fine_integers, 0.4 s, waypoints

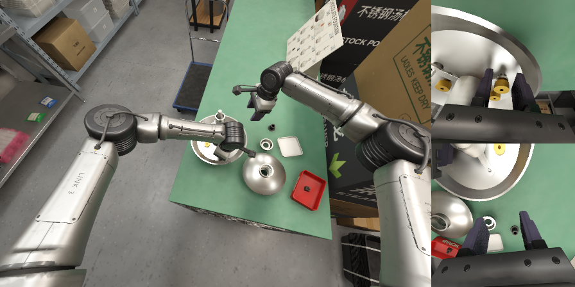R 621 -124 189, -4 18 -98, 98 20 0, 52. L 484 -6 89, 8 17 -98, -90 44 0, 33. Base. Camera 221 4 716, 43 3 -90, 6 -100 0
62092,-12426,18900,-18916,-23165,-1821,5172,48400,-587,8928,-15770,25192,1543,3317,0,0,0

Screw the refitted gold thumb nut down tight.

62117,-12447,18900,-18896,-23153,-1864,5172,48439,-573,8942,-15729,25213,1524,17,-2,-6,-3
